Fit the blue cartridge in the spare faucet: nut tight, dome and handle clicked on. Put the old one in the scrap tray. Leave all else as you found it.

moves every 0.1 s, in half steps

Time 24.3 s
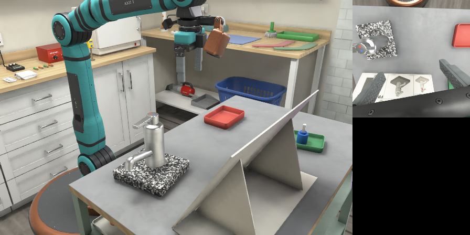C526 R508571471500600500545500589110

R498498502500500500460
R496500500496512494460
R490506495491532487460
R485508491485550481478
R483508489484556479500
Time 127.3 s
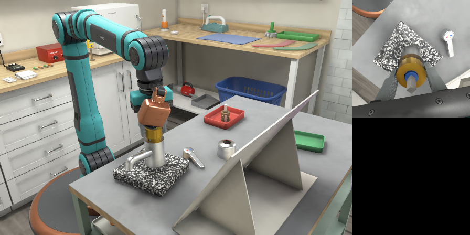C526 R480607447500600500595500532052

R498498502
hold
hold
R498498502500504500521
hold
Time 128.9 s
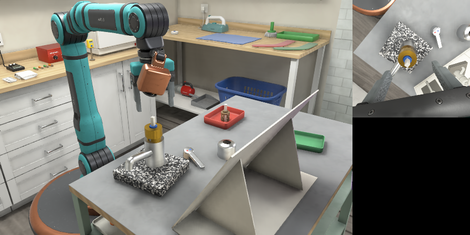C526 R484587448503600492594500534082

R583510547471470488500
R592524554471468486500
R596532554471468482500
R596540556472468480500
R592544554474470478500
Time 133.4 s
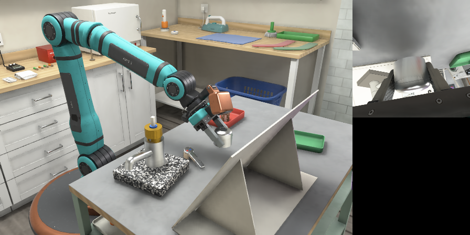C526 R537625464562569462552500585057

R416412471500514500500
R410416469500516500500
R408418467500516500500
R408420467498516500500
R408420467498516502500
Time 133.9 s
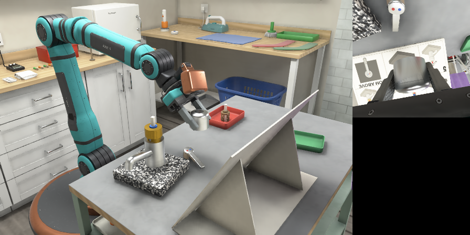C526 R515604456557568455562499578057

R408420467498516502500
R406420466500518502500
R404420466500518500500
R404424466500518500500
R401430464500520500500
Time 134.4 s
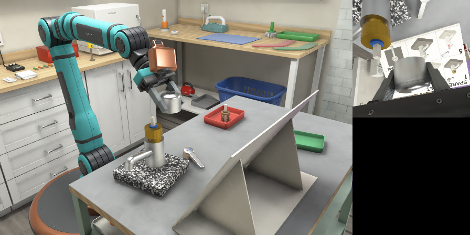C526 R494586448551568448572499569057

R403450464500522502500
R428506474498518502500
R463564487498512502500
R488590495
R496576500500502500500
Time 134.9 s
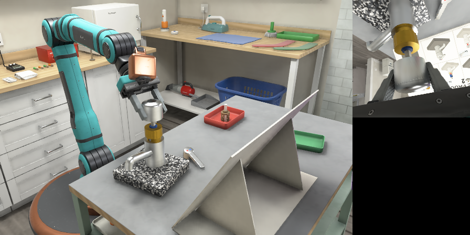C526 R483593444545568442579500562057

R498542502
hold
hold
R498498500
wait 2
R498502502
R498506502
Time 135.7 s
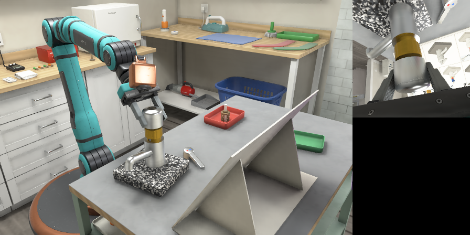C526 R482597444545568443579500562057

R498508502
R498508500
R498508500
R498508502
R498508502
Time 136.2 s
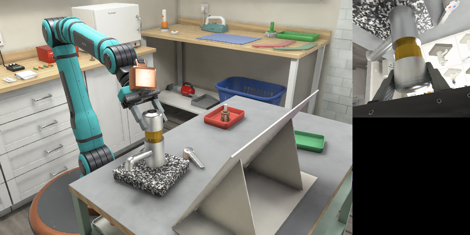C526 R482599444545568443579500562057

R498508502
hold
hold
hold
R498512500
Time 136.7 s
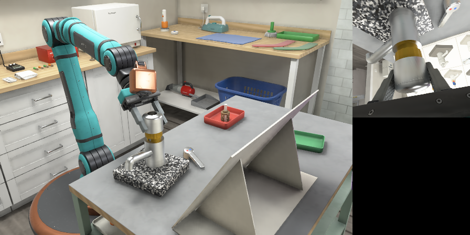C526 R482601444545568443579500562057

R498526500
R498536500
R498536502
R498530500
R498524502
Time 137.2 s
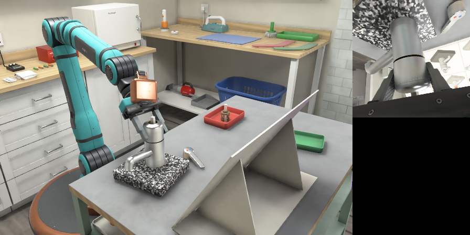C526 R482608444545568442579500562057

R498518500
R498520500
hold
hold
R498514500
R498508500
R498502500
R498496500
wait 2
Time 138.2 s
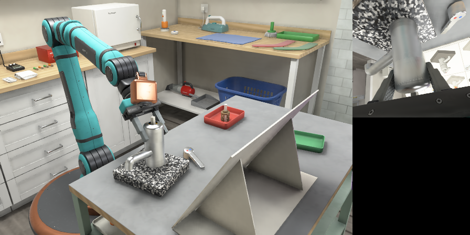C526 R483609444545568442579500562057

R498496500502500502525
R498498500
R498500500
hold
hold
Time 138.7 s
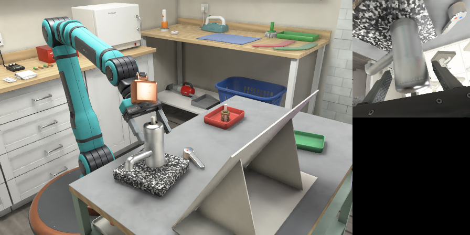C526 R482609444545569443579500562082

R498498502
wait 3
R484486519
R471474540
R460468569502500500500
R465474587504502502500
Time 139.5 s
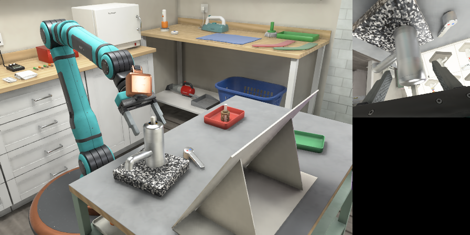C526 R478605452544569443579500562082

R490502598507506507500
R521528594513508509500
R552552580517508511500
R571560562519510512500
R587560541519510512500
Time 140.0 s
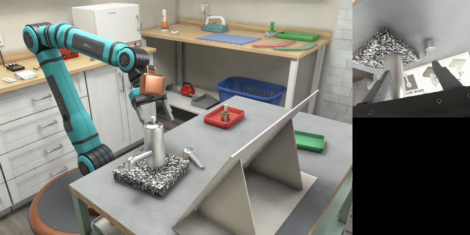C526 R485613471535578448583500556082

R594558524517510511500
R590550507515508509500
R574540498513506507500
R544520496
hold
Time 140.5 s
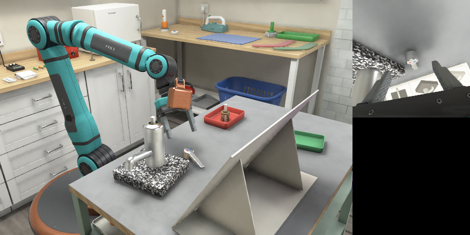C526 R502622472528584454586500551082

hold
R498498502
hold
hold
hold
R505518488500498500476
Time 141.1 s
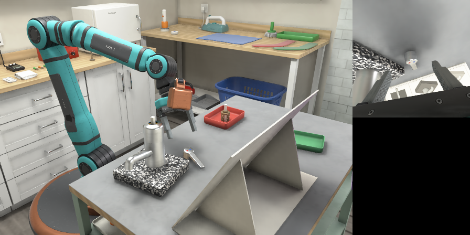C526 R502622472528584454586500552082

R512540477
R519560467
R519564467
R516554471
R510538479
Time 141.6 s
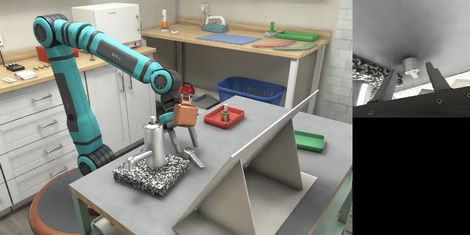C526 R506634465528584454585500552058

R505520488
hold
hold
hold
R498498502500500500460
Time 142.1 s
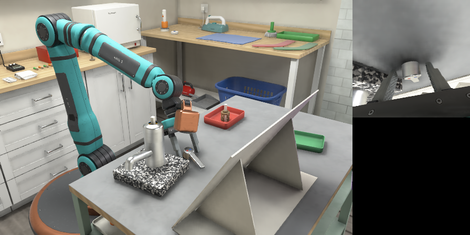C526 R507637464528584454585500552058

R500498500500500500460
R500498500500500500460
R500498500500500500467
R498498502
hold
R498484502
R498458502
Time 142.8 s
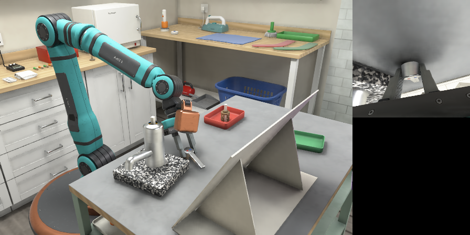C526 R507637464528584454585500552033

R498426500498506500500
R496400498496518498500
R493388493492534497500
R485388489490548495500
R475396482486558497500
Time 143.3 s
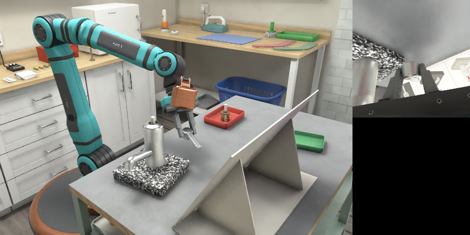C526 R506616463521582447593500536033

R464404475486562497500
R454412468486562499500
R445418463486560501500
R437422459486560503500
R431426454486562503500
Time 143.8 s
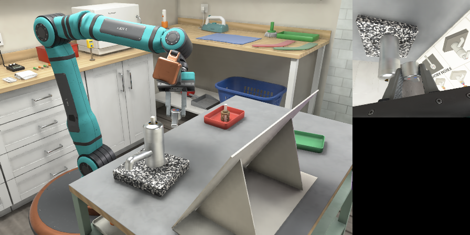C526 R495596456493576436599500489033

R426432450486562505500
R420438447485562507500
R429464456489552507500
R454502472494534506500
R479528488
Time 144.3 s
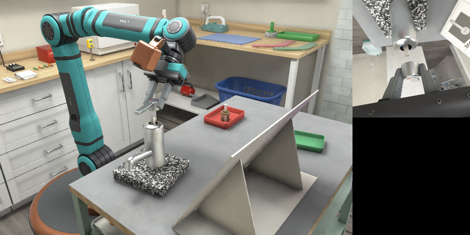C526 R480586446464570438586500450033

R492524497498504502500
hold
hold
hold
hold
R498500500
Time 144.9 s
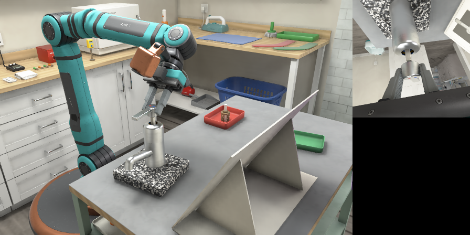C526 R480589445463569438585500448033

R498504502
R498508502
R498508502
R498508502
R498508502500502500500
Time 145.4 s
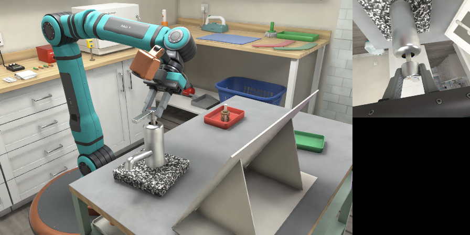C526 R479592445463569438585500448033

R500508502
R500506500
R498504500
hold
hold
hold
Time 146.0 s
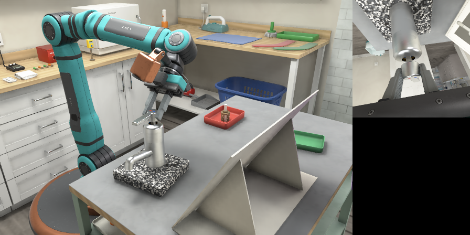C526 R480593445462569439585500447033

R498508502
R498518502
R498522502
R498518502
R498514500
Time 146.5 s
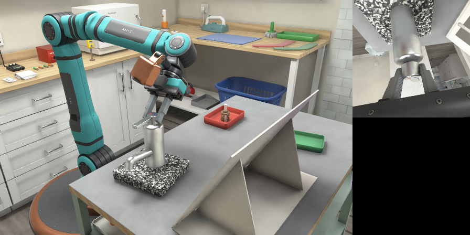C526 R479596445462569438585500447033

hold
hold
R498504500
R498494500
hold
R498492500
hold
hold
R498496502
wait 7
R498498502500500500537
R498496500
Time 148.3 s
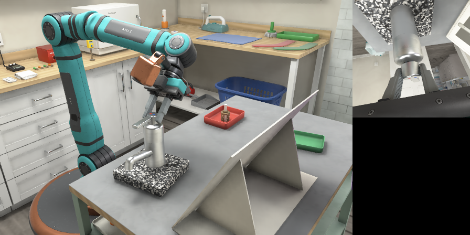C526 R479596445462569439585500447034

hold
R500496500
hold
hold
R500496504
R505486512
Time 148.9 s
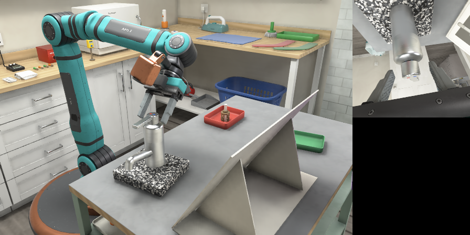C526 R480595445462569439585500447070

R514468527
R526446546
R535428561498500500500
R541418569498500502500
R541418569496500502500
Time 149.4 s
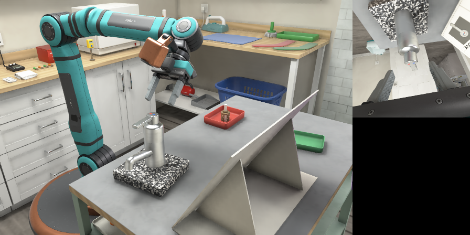C526 R486583455462569438585500447070

R535428561
R528444548498500502500
R516466529
hold
hold
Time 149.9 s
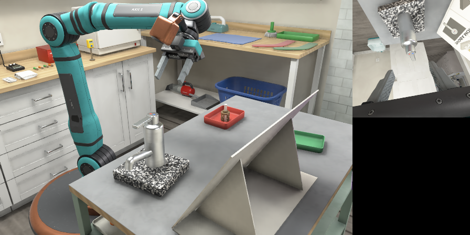C526 R492572465461567437585500448070

hold
hold
hold
hold
hold
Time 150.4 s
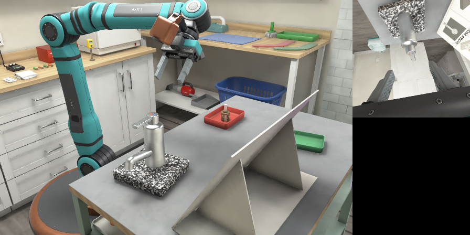C526 R492572465461567437585500448070

hold
hold
hold
hold
hold
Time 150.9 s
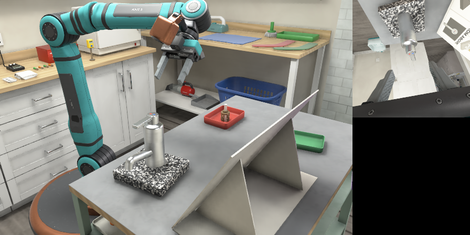C526 R492572465461567437585500448070

done
